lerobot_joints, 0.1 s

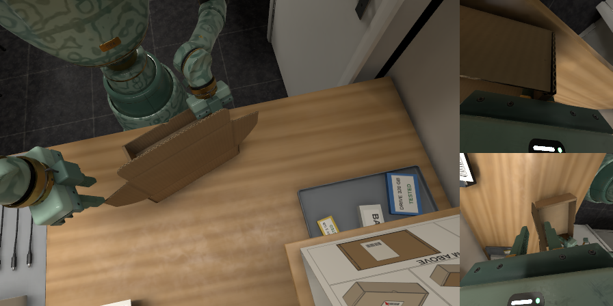R joints 80 22 -50 71 126 -141 6, 574 -159 1082, -1 18 -98, -100 1 1, 33. L joints 23 19 -37 108 39 -103 72, 488 149 842, 50 0 -86, 0 100 0, 9. Torso joints 356. Base. Camera 812 28 1578, -31 13 -94, 53 85 -6
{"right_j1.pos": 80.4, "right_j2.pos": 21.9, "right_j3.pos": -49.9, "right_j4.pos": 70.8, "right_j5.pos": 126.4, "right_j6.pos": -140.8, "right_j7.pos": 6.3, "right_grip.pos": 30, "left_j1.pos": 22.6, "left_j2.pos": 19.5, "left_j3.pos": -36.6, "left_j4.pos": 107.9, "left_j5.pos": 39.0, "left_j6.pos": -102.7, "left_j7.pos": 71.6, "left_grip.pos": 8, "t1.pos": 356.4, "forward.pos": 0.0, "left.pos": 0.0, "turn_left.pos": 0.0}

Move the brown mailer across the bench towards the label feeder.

{"right_j1.pos": 80.5, "right_j2.pos": 21.8, "right_j3.pos": -49.9, "right_j4.pos": 70.7, "right_j5.pos": 126.4, "right_j6.pos": -140.8, "right_j7.pos": 6.2, "right_grip.pos": 30, "left_j1.pos": 22.6, "left_j2.pos": 19.6, "left_j3.pos": -36.5, "left_j4.pos": 108.0, "left_j5.pos": 39.1, "left_j6.pos": -102.4, "left_j7.pos": 71.6, "left_grip.pos": 0, "t1.pos": 356.4, "forward.pos": 23.1, "left.pos": 16.8, "turn_left.pos": -2.2}
